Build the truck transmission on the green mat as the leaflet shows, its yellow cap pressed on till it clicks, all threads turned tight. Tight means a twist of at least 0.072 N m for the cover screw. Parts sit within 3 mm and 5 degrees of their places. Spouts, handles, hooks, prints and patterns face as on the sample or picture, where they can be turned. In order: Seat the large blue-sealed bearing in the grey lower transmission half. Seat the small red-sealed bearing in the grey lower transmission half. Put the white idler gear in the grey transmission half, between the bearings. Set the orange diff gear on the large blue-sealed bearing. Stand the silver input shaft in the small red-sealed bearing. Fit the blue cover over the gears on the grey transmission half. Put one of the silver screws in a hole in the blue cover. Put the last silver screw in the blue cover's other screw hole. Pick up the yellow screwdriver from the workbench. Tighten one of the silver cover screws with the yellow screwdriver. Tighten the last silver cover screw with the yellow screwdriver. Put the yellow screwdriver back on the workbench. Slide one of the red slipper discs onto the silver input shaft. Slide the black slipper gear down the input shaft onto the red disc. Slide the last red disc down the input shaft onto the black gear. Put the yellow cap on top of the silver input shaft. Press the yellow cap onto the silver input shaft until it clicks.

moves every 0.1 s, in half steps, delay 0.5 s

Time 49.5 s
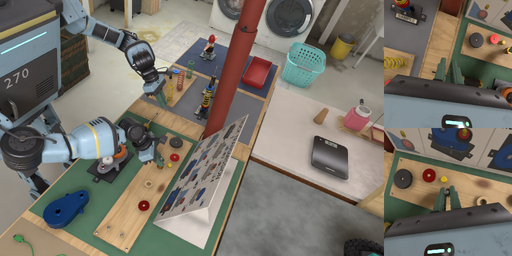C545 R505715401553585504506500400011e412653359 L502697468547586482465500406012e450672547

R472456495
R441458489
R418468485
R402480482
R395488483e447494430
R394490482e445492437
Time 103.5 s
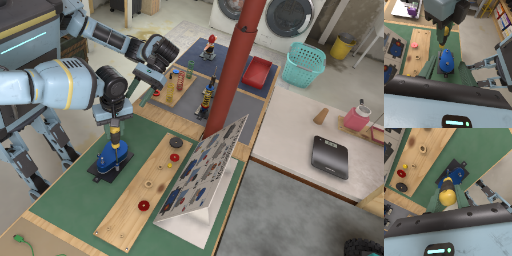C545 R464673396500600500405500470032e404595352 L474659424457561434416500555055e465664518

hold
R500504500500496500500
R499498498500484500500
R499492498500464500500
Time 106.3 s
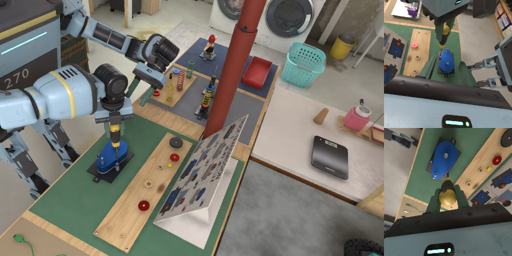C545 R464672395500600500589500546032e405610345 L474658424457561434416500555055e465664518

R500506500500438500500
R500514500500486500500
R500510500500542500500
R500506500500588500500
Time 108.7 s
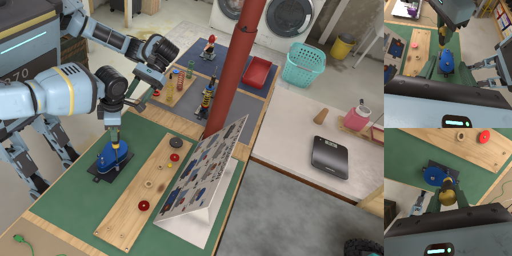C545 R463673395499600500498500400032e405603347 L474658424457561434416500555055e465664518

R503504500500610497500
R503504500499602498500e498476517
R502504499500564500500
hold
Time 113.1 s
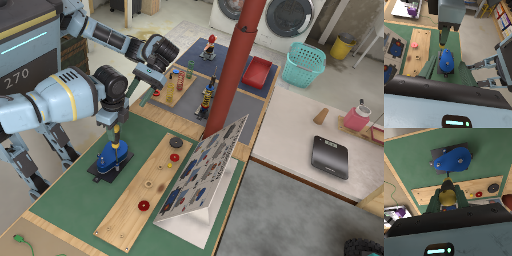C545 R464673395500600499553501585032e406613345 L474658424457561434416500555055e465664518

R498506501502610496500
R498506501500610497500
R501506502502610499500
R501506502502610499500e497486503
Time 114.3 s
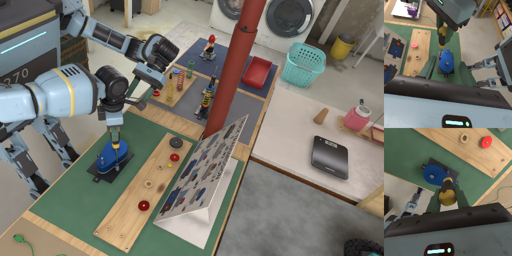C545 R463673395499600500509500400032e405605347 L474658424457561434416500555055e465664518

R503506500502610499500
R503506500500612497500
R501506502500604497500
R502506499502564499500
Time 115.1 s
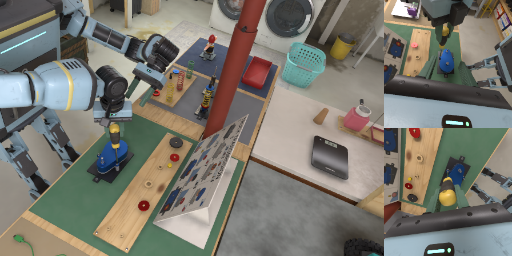C545 R464673396500600501400500498032e404597350 L474658424457561434416500555055e465664518

R500498500500486500500
R500492500500466500500
R499490498500436500500
R499494498500408500500
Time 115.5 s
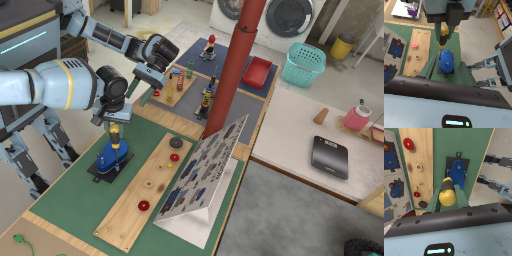C545 R464673396500600501400500508032e404597351 L474658424457561434416500555055e465664518

R499500498500396500500e501514492
R500500500500396500500
R500500500498396501500
R499500498498394501500
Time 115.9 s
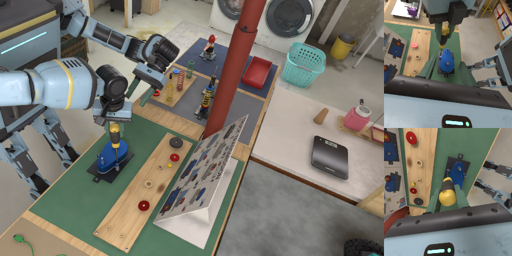C545 R464672396500600501402501480032e404598349 L474658424457561434416500555055e465664518

R499500498498394501500
R499500498498394501500
R502500499500394500500
R502500499501396502500e502512496
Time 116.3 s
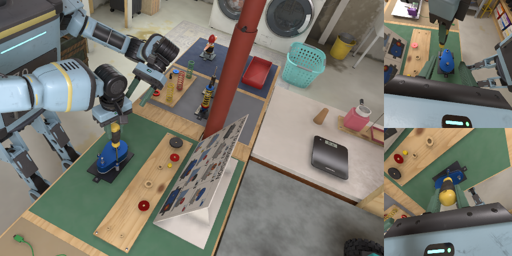C545 R464672395500600501446501416032e404601348 L474658424457561434416500555055e465664518

R502500499498396501500
R500500500498394501500
R500500500498394501500
R502500499500394500500
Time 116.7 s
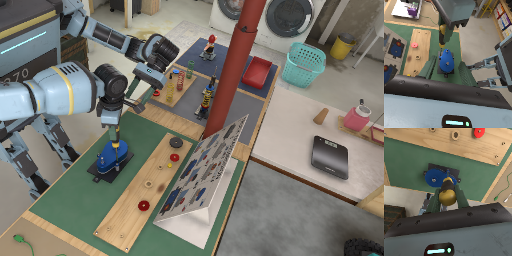C545 R463672395499600500513500401032e405605346 L474658424457561434416500555055e465664518

R502500499498394501500
R502502499498396501500e503506500
R501500502498396501500
R501500502498394501500
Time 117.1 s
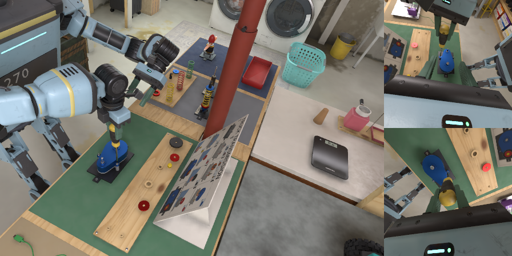C545 R464672395499600499581500441032e405608346 L474658424457561434416500555055e465664518

R501500502500394503500
R500500500500394503500
R501500502500394500500e499506498
R501500502500396500500
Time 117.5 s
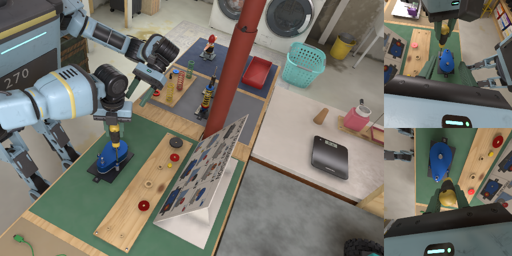C545 R464672395500600499599500517032e406610345 L474659424457561434416500555055e465664518

R500500500498396501500
R500502500498402501500
R501506502498438501500
R500512500500486500500
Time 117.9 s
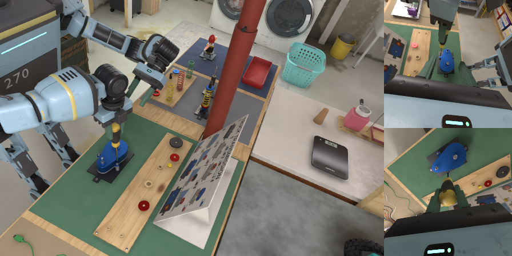C545 R464672395501600500547500588032e406613344 L474658424457561434416500555055e465664518

R500510500500542500500
R502502499500588497500e500490500
R500500500500606497500
R500500500500608497500
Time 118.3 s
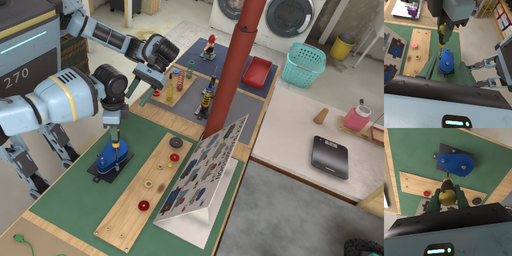C545 R464672395501600500483500599032e406615344 L474658424457561434416500555055e465664518

R500502500502608499500
R500502497502608499500e496488501
R499502498500608497500
R500502500500608497500
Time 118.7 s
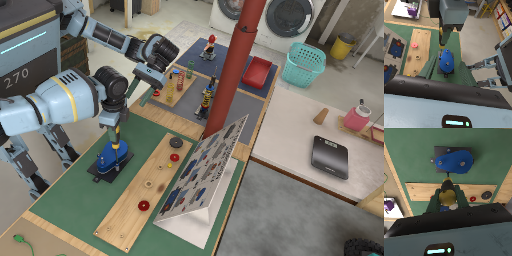C545 R464673395500600499526501596032e406615344 L474659424457561434416500555055e465664518

R500502500500610497500
R500502500500610497500e497486500
R500502500502608496500
R498502501500608497500
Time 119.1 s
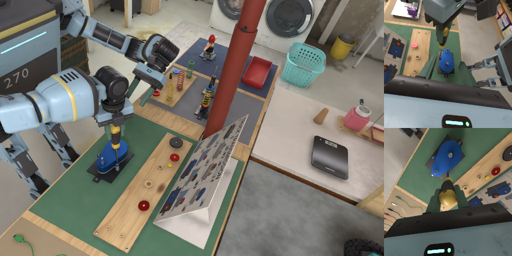C545 R464674395500600499593501537032e406612345 L474658424457561434416500555055e465663518

R500502503500608497500
R501502502500608497500
R501502502500608497500e497484503
R501502502500602497500
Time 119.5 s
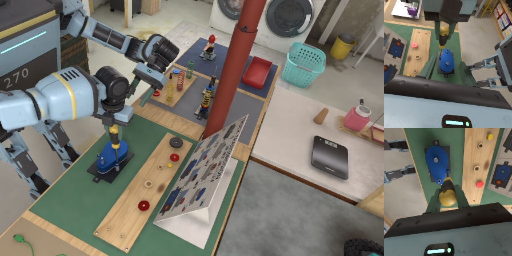C545 R464674395499600499590501456032e406610345 L474659424457561434416500555055e465664518

R501502502500566497500
hold
R502502499502506499500
hold
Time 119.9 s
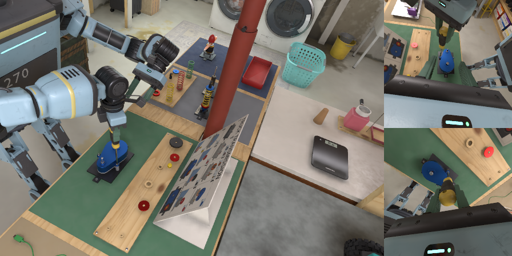C545 R463673395498600500530500404032e405607346 L474658424457561434416500555055e465664518

R502502499502500499500
R503500500499486498500
R501496502499472498500
R500490500500464500500
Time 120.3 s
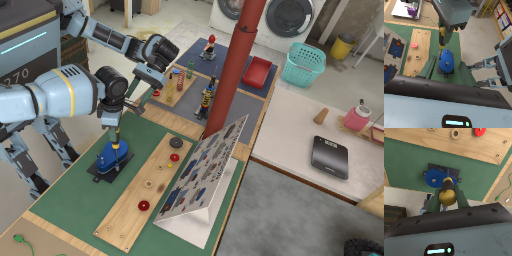C545 R463673395499600500502500400032e405606346 L474658424457561434416500555055e465664518

R502480499502466499500
R500472500502478499500
R498466501500488500500
R494466502498472501500
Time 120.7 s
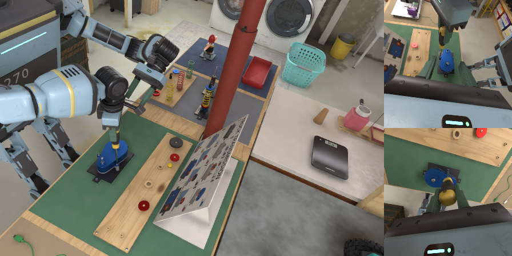C545 R463673395499600500509500400032e405606346 L474658424457561434416500555055e465664518

R491470505500446500500e494486499
R487484506500424500500e492494494
R482496507500408500500e495506491
R481504508500402500500
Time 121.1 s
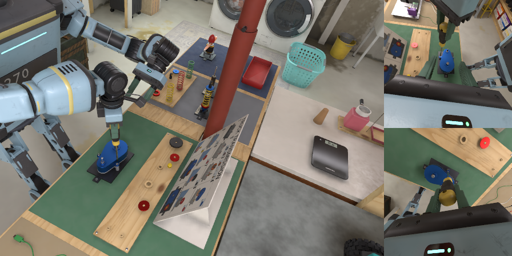C545 R463668395499600501530501405032e405605346 L474658424457561434416500555055e465664518

R482504507500402500500
R484502508498404501500
R484504508498404501500
R484504508498402501500e498510494
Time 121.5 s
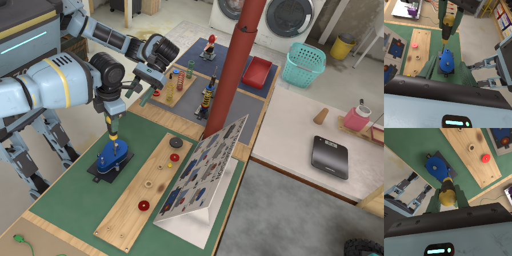C545 R461664397500600500575500434032e403604345 L474658424457561434416500555055e465664518

R482504507500402500500e496508493
R484502508500402500500e498510494
R484504508498402501500e501512494
R485502510498402501500e500510497
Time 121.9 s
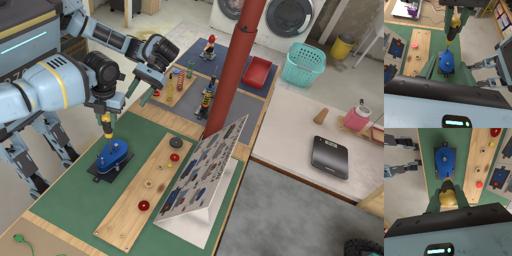C545 R457664398500600500600500502032e403608343 L474658424457561434416500555055e465664518

R483504511498402501500e500512497
R483500511498402501500e499508496
R482506510498404501500e502512496
R484504508498408501500e499510496
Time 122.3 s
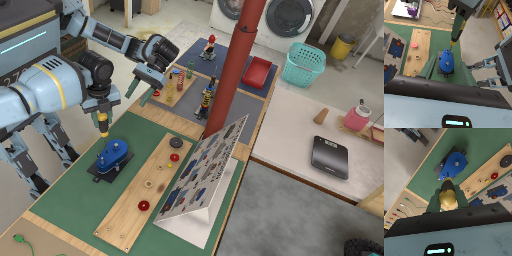C545 R453665400501600500571499570032e402609341 L474658424457561434416500555055e465664518

R486500509497418500500
R489502506499438498500
R493504504500458500500
R496498501500480500500
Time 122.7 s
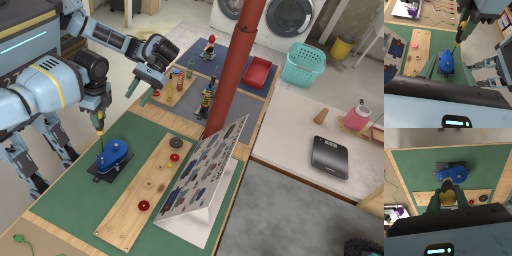C545 R449666403500600500505500600032e403612341 L474659424457561434416500555055e465664518

R498498501
hold
hold
R497510500500500503500
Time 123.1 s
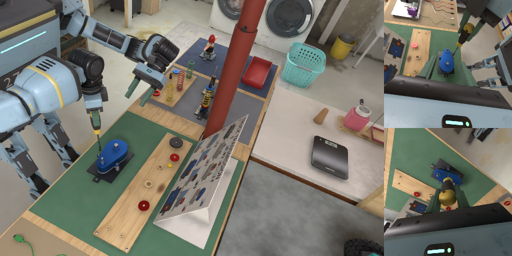C545 R447666404502600500457500590032e402614340 L474659424457561434416500555055e465664518

R494518499
R494522499
R494520499
R497518500
R500514500500506500500
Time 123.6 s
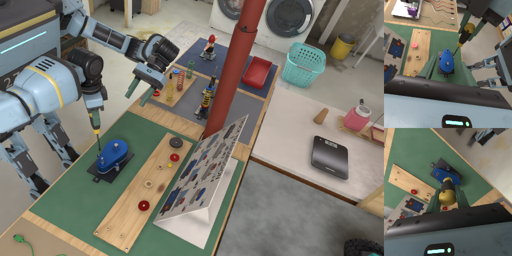C545 R447666404502600500455501589032e403614340 L474658424457561434416500555055e465664518

R500510500502542499500
R499504498502582499500
R499506498502600499500e500490500
R499506498500596500500
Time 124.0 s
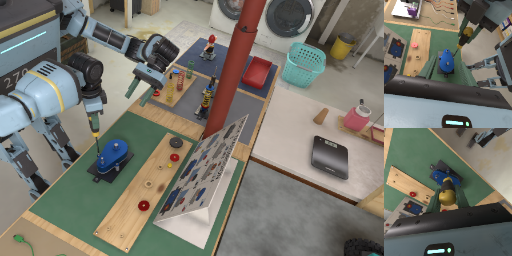C545 R445671404500600500455500589032e403617339 L474658424457561434416500555055e465664518

R500506500500560500500
R500506500500522500500
hold
hold
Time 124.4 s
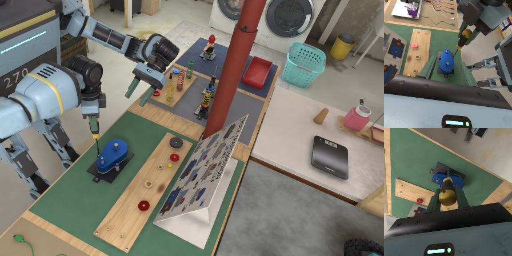C545 R445672404501600500485500599032e402617339 L474658424457561434416500555055e465664518

R499506498500544500500
R499506498502590499500
R499506498502606499500e497488500
R499506498502606499500
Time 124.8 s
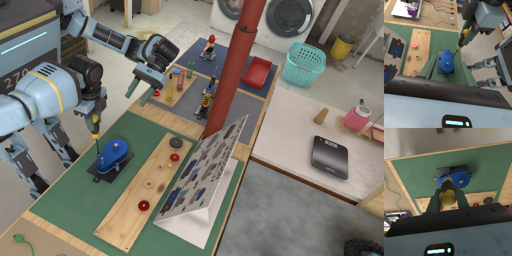C545 R445672404501600499531501595032e403615340 L474658424457561434416500555055e465664518

R499506498502606499500
R499506498500608500500
R497506500500608500500
R497506500499606498500e497484503
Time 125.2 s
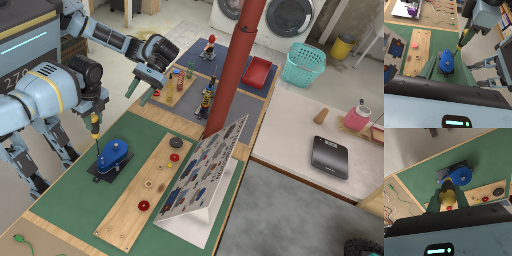C545 R445672403500600499568500573032e402613340 L474658424457561434416500555055e465664518

R497506500500606497500
R497506500500608500500
R500506500500608500500
R498506501500608500500e498484504
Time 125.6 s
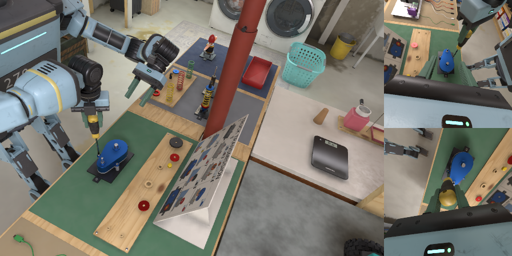C545 R445672403500600499599501512032e402612340 L474658424457561434416500555055e465664518

R498506501500608500500
R498506501499606498500
R498506501500606500500
R500504500500608500500e498484504
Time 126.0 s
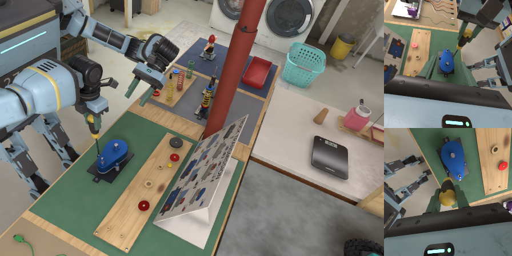C545 R444672403499600500570500429032e401608340 L474659424457561434416500555055e465664518

R500504500500608500500
R498504501500606500500
R498504501500606500500e496478508
R500504500500608500500
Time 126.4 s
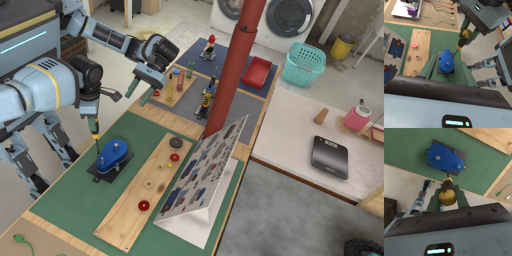C545 R444673404499600500507500400032e401606341 L474659424457561434416500555055e465664518

R500504500500608500500
R500502500500596500500
R500498500498546501500
R499492498500488503500
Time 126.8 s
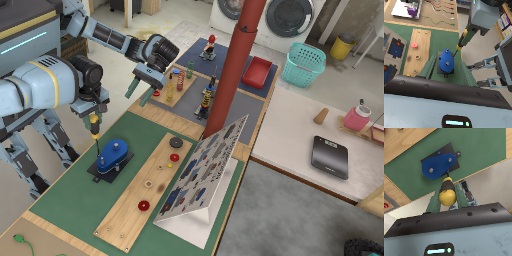C545 R445673404500600501425500433032e400601342 L474658424457561434416500555055e465664518

R497490500500440503500
R497494500498410501500e502510496
R499498498498400501500
R500500500501398502500
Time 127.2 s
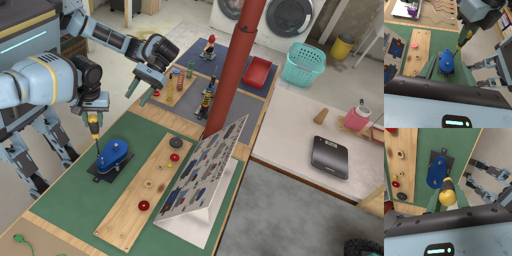C545 R445672404501600501400501499032e400597344 L474659424457561434416500555055e465664518

R500500500501398502500
R500500497500398500500
R500500497500398500500e502512496
R499500498498398501500
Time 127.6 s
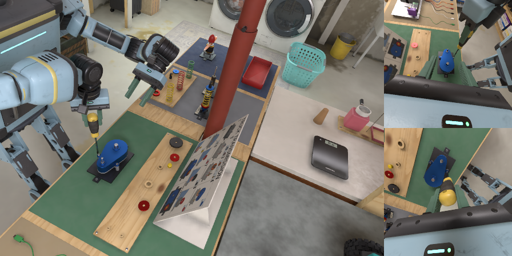C545 R444671404499600500413499451032e400600343 L474658424457561434416500555055e465664518

R499500498498396501500
R502500499501396502500
R502500499501398502500
R502500499498398501500e502510499
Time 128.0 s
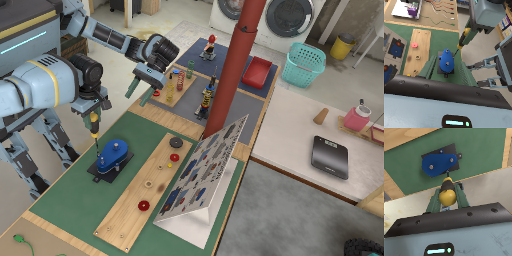C545 R444671404499600500472500404032e401604341 L474658424457561434416500555055e465664518

R502500499498398501500
R501500502500398500500
R502502499501398502500
R502500499498396501500e502508499
